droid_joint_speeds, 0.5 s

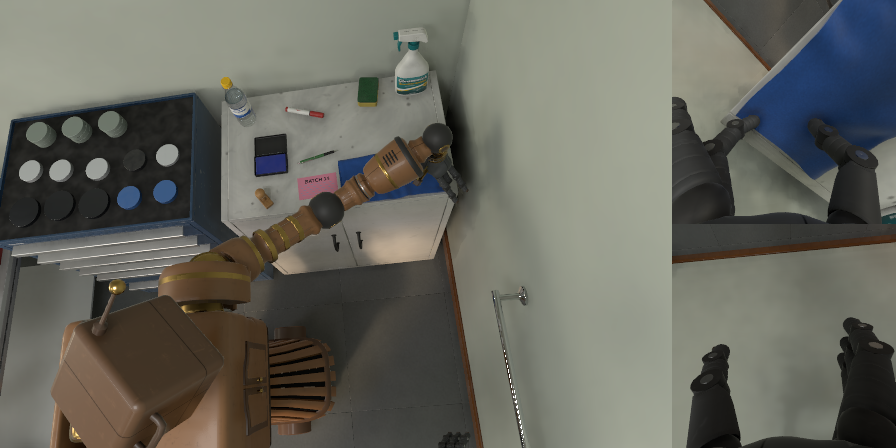R joints 23 0 113 0 -107 -90, 608 -237 25, 47 0 -88, 0 100 0, 126, tips 0 -75 145, 23 74 147, 0 74 147, -23 74 147. L joints 55 32 49 -160 106 112, 652 553 23, 3 -2 -100, -68 73 -3, 56, tips 0 38 145, 23 -102 129, 0 -36 146, -23 -102 129. Torso joints 717. Camera 467 14 1275, -9 32 -94, 99 -8 -12

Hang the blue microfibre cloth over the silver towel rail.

[0.00, 0.00, 0.00, 0.00, 0.00, 0.00, 0.00, 0.000, 0.000, 0.000, 0.000, 0.000, 0.000, 0.000, 0.000, 0.000, 0.000, 0.000, 0.000, 0.00, 0.00, 0.01, 0.00, 0.00, 0.00, 0.67, 0.000, -0.014, 0.000, 0.000, 0.000, 0.000, 0.000, 0.017, 0.000, 0.000, 0.000, 0.000, 0.000]
